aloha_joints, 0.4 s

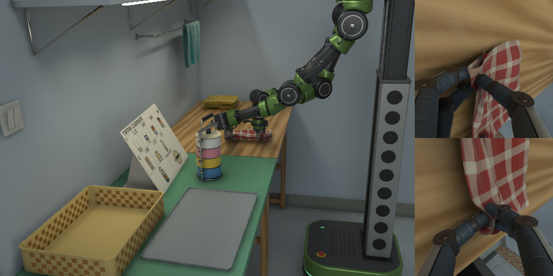R joints -38 19 77 0 -92 131, 483 8 40, 0 -62 -79, -7 -79 62, 0, tips 0 -2 145, 12 10 150, -12 21 144. L joints -2 34 38 79 -84 72, 636 7 38, 0 -62 -79, 0 -79 62, 0, tips 0 -1 144, 12 -20 144, -12 -10 149. Torso joints 666. Base. Camera 176 2124 787, 25 -91 -33, -97 -26 -4
[-0.039, 0.590, 0.656, 1.386, -1.463, 1.256, 0.00, 0.000, -0.001, 0.144, 0.012, -0.020, 0.144, -0.012, -0.010, 0.149, -0.666, 0.329, 1.338, -0.004, -1.608, 2.288, 0.00, 0.000, -0.002, 0.145, 0.012, 0.010, 0.150, -0.012, 0.021, 0.144, 0.666, 0.000, 0.000, 0.000]

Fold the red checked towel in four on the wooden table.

[-0.015, 0.618, 0.581, 1.386, -1.482, 1.202, 0.39, 0.000, 0.037, 0.146, 0.012, -0.036, 0.146, -0.012, -0.034, 0.147, -0.685, 0.350, 1.288, -0.003, -1.576, 2.306, 0.41, 0.000, -0.037, 0.145, 0.012, 0.036, 0.146, -0.012, 0.036, 0.146, 0.666, 0.000, 0.000, 0.000]
